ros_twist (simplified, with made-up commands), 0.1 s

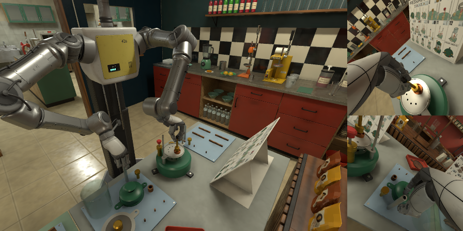R 422 -243 121, 1 0 -100, 100 0 1, 15, tips 15 28 134, 17 73 135, 7 47 80, -11 43 71. L 546 -2 199, 0 0 -100, -19 -98 0, 2, tips 17 -42 133, 26 -62 135, 6 -60 133, -11 -46 64. Base. Camera 980 -506 700, -59 65 -48, 74 67 0

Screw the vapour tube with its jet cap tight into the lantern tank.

right_twist: {linear: {x: 0.000, y: 0.000, z: 0.000}, angular: {x: 0.00, y: 0.00, z: 0.00}}
right_gripper: {position: 0.015}
right_thumb: {thumb_x: 0.000, thumb_y: 0.000, thumb_z: 0.000}
right_index: {index_x: 0.000, index_y: 0.000, index_z: 0.000}
right_middle: {middle_x: 0.000, middle_y: 0.000, middle_z: 0.000}
right_ring: {ring_x: 0.000, ring_y: 0.000, ring_z: 0.000}
left_twist: {linear: {x: 0.010, y: -0.002, z: 0.000}, angular: {x: 0.04, y: 0.01, z: 1.37}}
left_gripper: {position: 0.027}
left_thumb: {thumb_x: -0.002, thumb_y: 0.014, thumb_z: 0.007}
left_index: {index_x: -0.009, index_y: -0.013, index_z: -0.002}
left_middle: {middle_x: 0.001, middle_y: -0.028, middle_z: 0.001}
left_ring: {ring_x: 0.000, ring_y: 0.005, ring_z: 0.015}
cmd_vel: {linear: {x: 0.000, y: 0.000}, angular: {z: 0.00}}
